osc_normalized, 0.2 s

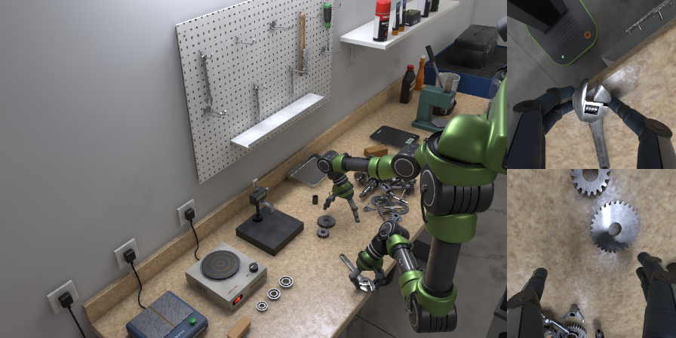R 600 -221 45, 0 0 -100, 100 0 0, 126, tips 0 -75 146, 12 74 147, -12 74 147. L 336 37 16, 0 -1 -100, 68 73 -1, 46, tips 0 32 144, 12 -32 146, -12 -31 146. Camera -128 1085 1254, 57 -61 -55, -76 -65 -5

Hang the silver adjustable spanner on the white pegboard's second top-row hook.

[0.000, 0.000, 0.000, 0.000, 0.000, 0.000, -1.00, 0.000, 0.000, 0.000, 0.000, 0.000, 0.000, 0.000, 0.000, 0.000, 0.040, -0.006, 0.089, 0.000, 0.000, 0.000, 0.51, 0.000, 0.000, 0.000, 0.000, 0.000, 0.000, 0.000, 0.000, 0.000]
